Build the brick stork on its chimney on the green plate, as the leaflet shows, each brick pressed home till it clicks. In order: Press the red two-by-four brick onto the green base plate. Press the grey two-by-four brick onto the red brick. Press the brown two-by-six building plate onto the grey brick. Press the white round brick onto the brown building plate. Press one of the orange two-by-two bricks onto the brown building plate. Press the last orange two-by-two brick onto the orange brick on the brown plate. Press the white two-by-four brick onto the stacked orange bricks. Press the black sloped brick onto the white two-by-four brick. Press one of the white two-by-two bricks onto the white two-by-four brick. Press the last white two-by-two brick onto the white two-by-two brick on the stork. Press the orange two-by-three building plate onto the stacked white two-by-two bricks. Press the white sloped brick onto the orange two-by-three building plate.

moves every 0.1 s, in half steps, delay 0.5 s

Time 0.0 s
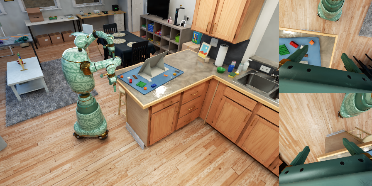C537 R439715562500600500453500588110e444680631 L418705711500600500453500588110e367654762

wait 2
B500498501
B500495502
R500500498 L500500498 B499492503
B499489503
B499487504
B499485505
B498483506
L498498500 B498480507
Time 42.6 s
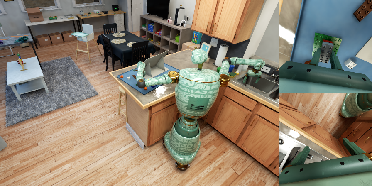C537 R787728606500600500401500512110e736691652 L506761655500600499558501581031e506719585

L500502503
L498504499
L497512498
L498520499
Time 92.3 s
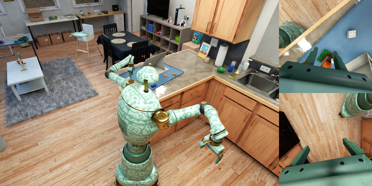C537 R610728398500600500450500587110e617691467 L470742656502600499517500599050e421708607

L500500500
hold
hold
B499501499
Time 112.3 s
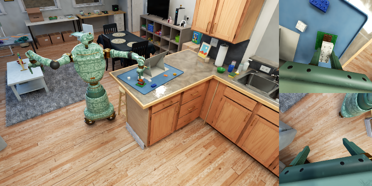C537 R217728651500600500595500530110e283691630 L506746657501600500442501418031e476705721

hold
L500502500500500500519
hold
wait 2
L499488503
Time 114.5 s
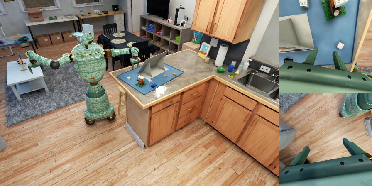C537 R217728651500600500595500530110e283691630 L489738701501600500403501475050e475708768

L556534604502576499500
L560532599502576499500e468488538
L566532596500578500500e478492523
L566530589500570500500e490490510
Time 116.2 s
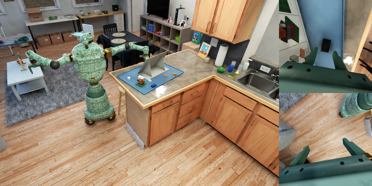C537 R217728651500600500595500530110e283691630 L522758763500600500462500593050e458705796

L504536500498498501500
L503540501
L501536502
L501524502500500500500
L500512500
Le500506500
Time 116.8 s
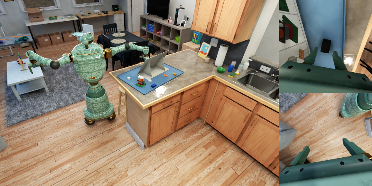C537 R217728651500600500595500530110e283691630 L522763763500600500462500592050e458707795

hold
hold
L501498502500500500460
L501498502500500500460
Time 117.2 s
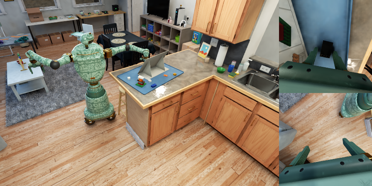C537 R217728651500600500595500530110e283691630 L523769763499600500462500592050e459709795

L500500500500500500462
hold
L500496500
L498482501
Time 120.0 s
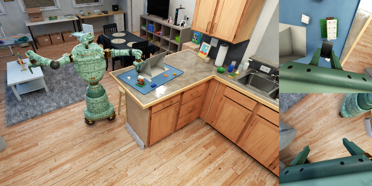C537 R217728651500600500595500530110e283691630 L500733665498600501429499429031e477700730

hold
hold
hold
hold
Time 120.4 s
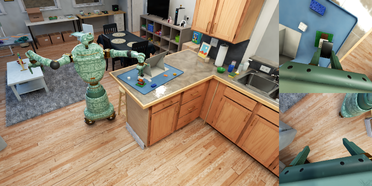C537 R217728651500600500595500530110e283691630 L506737654499600500442500418031e474699716

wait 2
L509504509501500497500
L515508515
L511510512502498499500
L505508504
L503506501500500500500
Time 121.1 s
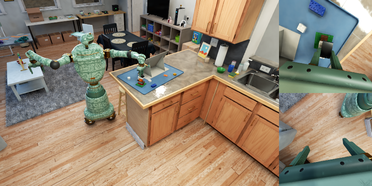C537 R217728651500600500595500530110e283691630 L507738654500600500442500418031e474700716

hold
L499500503
L495500503
L497500499
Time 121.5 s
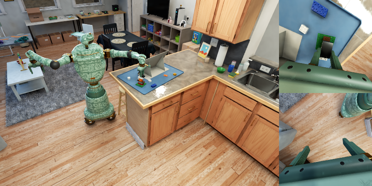C537 R217728651500600500595500530110e283691630 L509740656501600501443501418031e474700717

L501500497
L503500501
L501500506
L497500504
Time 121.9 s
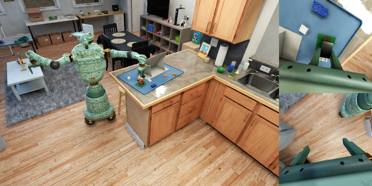C537 R217728651500600500595500530110e283691630 L509740656501600501443501418031e474701717

L496500500
L499502498
L504502498
hold
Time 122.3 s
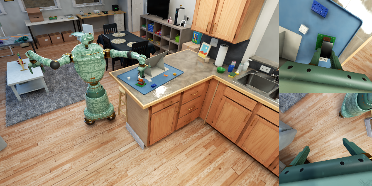C537 R217728651500600500595500530110e283691630 L509740655501600501443501418031e474701717

L500502500
L498510501
L499516503
L499518503
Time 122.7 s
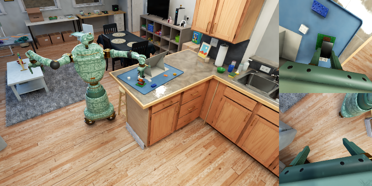C537 R217728651500600500595500530110e283691630 L509741656501600501443501418031e474701716

L499516503
L498518501
L498516501
L498510501
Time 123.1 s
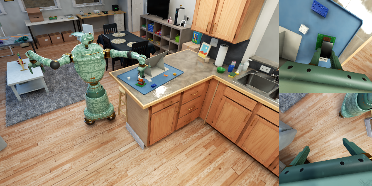C537 R217728651500600500595500530110e283691630 L509741656501600501443501418031e474701717

L499502503
L499500503
hold
hold
L498500501500500500519
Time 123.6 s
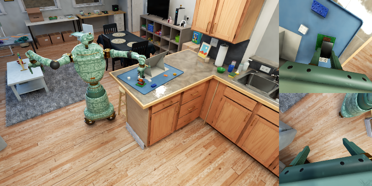C537 R217728651500600500595500530110e283692630 L509741656501600500443501418031e475701717

hold
hold
hold
L500488500
L500470500
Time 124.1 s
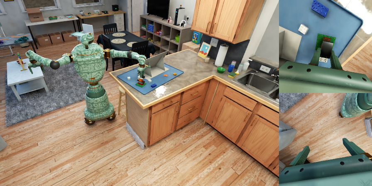C537 R217728651500600500595500530110e283691630 L509742656501600501443501418042e475701717

L492458506500496500500
L480456518500488500500
L463474533500476500500
L441506550501462502500e521512573
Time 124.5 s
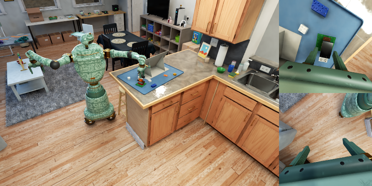C537 R217728651500600500595500530110e283691630 L509741656501600501443501418050e474701717

L425534563501454502500
L415552571501454502500
L414562571499454503500
L414566571499452503500
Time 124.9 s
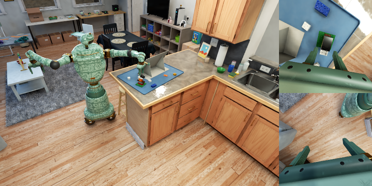C537 R217728651500600500595500530110e283691630 L504733659501600500450501413050e476698722

L416564568499454503500
L420558563501458502500
L434548554501468502500
L453536539499482503500
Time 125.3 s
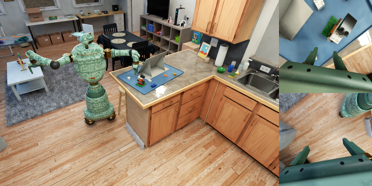C537 R217728651500600500595500530110e283691630 L487743673501600500482500402050e479705742

L471522522
hold
L496502502
hold
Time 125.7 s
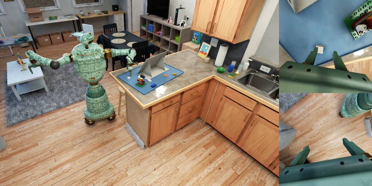C537 R217728651500600500595500530110e283691630 L471755686501600500512500401050e478708757

hold
hold
hold
hold
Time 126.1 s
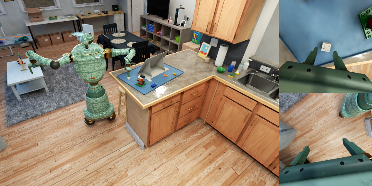C537 R217728651500600500595500530110e283691630 L467758688500600499514499401050e477707760

L503510501
L503524501503498501500
L503534501
L502540499
L502534499
L500524500
L500512500
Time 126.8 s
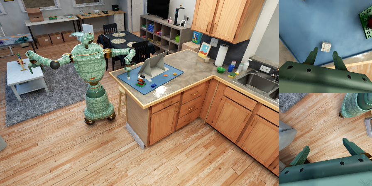C537 R217728651500600500595500530110e283691630 L468760688500600500515500401050e477708760

hold
hold
hold
L500498500500500500460
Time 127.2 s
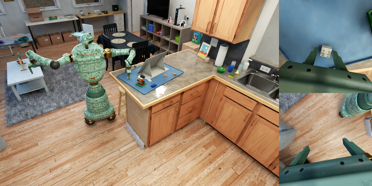C537 R217728651500600500595500530110e283691630 L468767688500600501515501401050e477709759

L500498500500500500460
L498498501500500500460
hold
L500490500
L500474500
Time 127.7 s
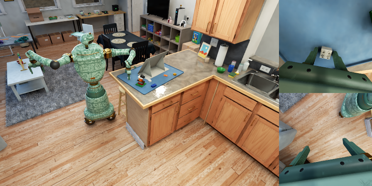C537 R217728651500600500595500530110e283691630 L468769688500600501515501401050e477709759

L509454495500504500500
L521434484500512500500
L538422468500524500500
L555420455500538500500
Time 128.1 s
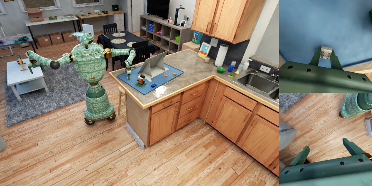C537 R217728651500600500595500530110e283691630 L468768688500600501515501401031e477709759

L567424443500546500500
L573430438499548498500
L575434437498550496500
L575438437499550498500e495462423
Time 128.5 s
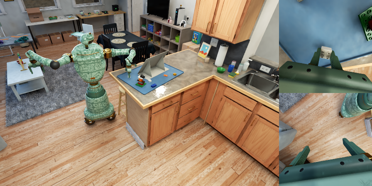C537 R217728651500600500595500530110e283691630 L471757686499600501509501400031e478708756

L571448442499548498500
L562460451498542496500
L546484464498530496500
L527508479499514498500
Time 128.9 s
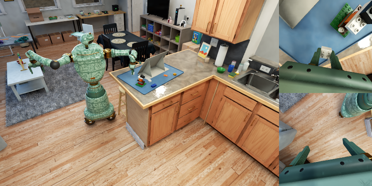C537 R217728651500600500595500530110e283691630 L486741674499600501476500403031e479705740

L511518492499504498500
hold
L501502502
hold
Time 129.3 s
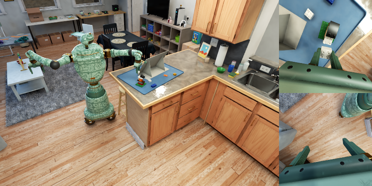C537 R217728651500600500595500530110e283691630 L501731661499600500444500417031e476698726

hold
hold
hold
hold
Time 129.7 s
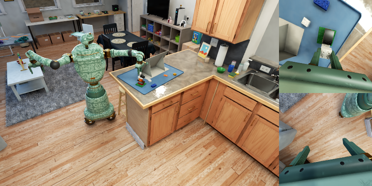C537 R217728651500600500595500530110e283691630 L502734660500600500442500418031e476699724

L500506500502500499500
L502514499
L502518499
L501518502
L501518502
L502518499
L502512499
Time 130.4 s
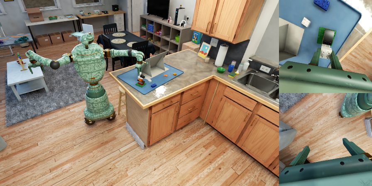C537 R217728651500600500595500530110e283691630 L502735660500600501443501418031e476699724

L500508500
L498504501
L497502499
L499500498
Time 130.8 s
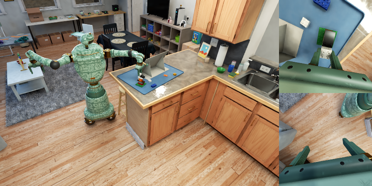C537 R217728651500600500595500530110e283691630 L503739660500600501443501418031e477701725

L502500499
L501500502
L500502504
L498502501
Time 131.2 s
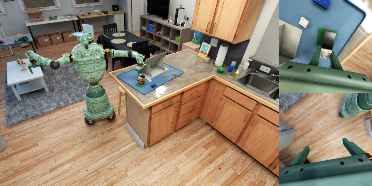C537 R217728651500600500595500530110e283691630 L503740660500600501443501418031e477702725

L498502496
L502502499
L503502501
L501502502
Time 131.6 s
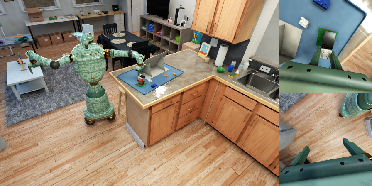C537 R217728651500600500595500530110e283691630 L503740660500600501443501418031e477702725

L497502504
L498502501
L502504499
L502512499
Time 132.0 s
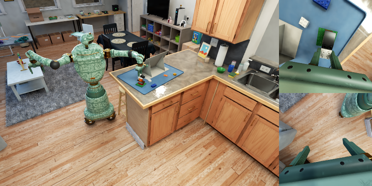C537 R217728651500600500595500530110e283691630 L503741660500600501443501418031e477702724

L502518499
L502518499
L502518499
L502520499
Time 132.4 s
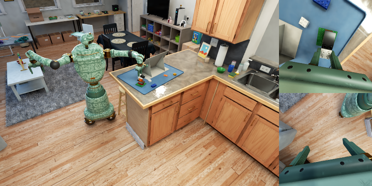C537 R217728651500600500595500530110e283691630 L503741660500600501443501418031e477702725

L502518499
L502512499
L502504499
L502502499
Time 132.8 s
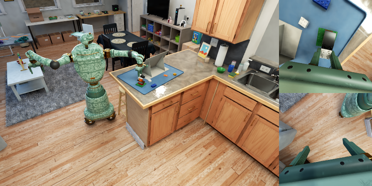C537 R217728651500600500595500530110e283691630 L503741660501600500443501418031e477702725

L502502499500500500500
hold
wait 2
L502502499500500500519
hold
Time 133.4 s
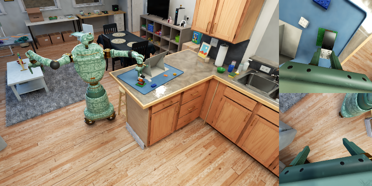C537 R217728651500600500595500530110e283691630 L503741660501600501443501418031e477702724

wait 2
L499488503
L499474503
L498456501500504500500
L496442502500512500500
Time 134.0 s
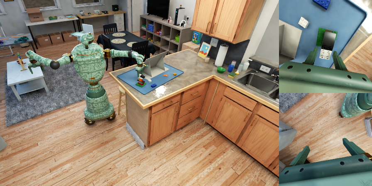C537 R217728651500600500595500530110e283691630 L503742659501600501443501418050e477702724

L494434506500532500500
L491436512500558500500
L487440518500576500500e493454517
L479444525500582500500e495454525
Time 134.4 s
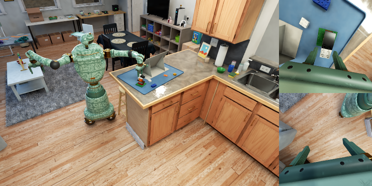C537 R217728651500600500595500530110e283691630 L503737660501600501442501419050e476700724

L475444529499582498500
L474444532500582500500
L472440533500582500500e492456532
L472440533502582499500
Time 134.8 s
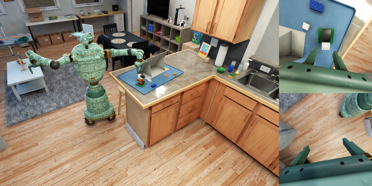C537 R217728651500600500595500530110e283691630 L502725661501600500420501440050e475691725

L473444530502576499500
L478452526501566502500
L482458521501546502500
L484464520500522500500
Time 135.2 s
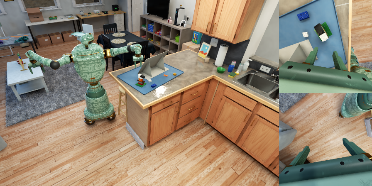C537 R217728651500600500595500530110e283691630 L496713667501600499400501497050e474683732

L488474516
hold
L498498501
hold
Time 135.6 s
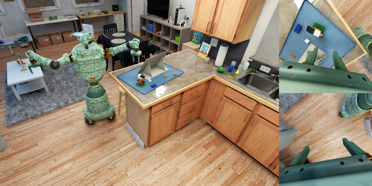C537 R217728651500600500595500530110e283691630 L491700674501600499414501550050e472676737

hold
B501500501
B502498504
B504496508
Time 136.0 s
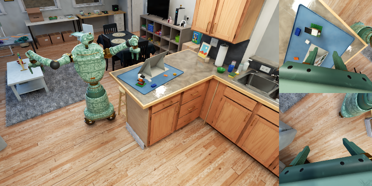C537 R217728651500600500595500530110e283691630 L489697675501600499415501553050e471674738

B507495512
B510493516
B512491521
B514490525
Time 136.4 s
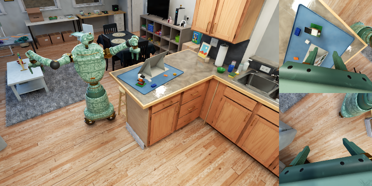C537 R217728651500600500595500531110e284691629 L489697676501600499415501552050e471674738

B516488529
B518486532
B520485535
B522485538
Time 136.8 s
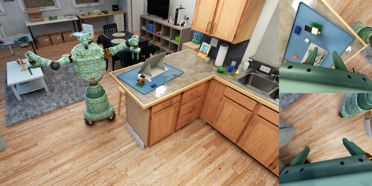C537 R221728640500600500594500535110e287691622 L491697678501600499412501548050e469674740

B524483541
B526482544
B527481546
B528481548
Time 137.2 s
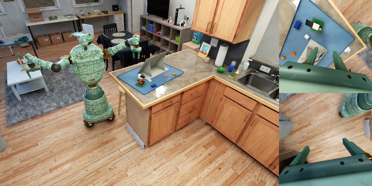C537 R227728623500600500590500543110e296691609 L493697683501600499409501541050e466674744

B529480550
B529479551
B530479552
B530479552
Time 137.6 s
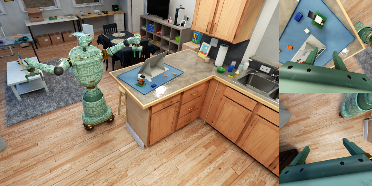C537 R239728598500600500584500554110e310691592 L495697691501600499404501529050e461674748

B531479553
B530479552
B530479552
B529479551
